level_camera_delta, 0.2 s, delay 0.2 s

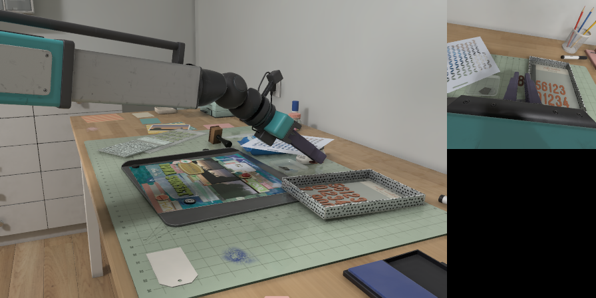R 214 267 903, 75 59 29, 36 0 -93, 17. Camera 336, 0 27 96, 100 0 0

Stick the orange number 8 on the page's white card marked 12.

R418498551500498501495
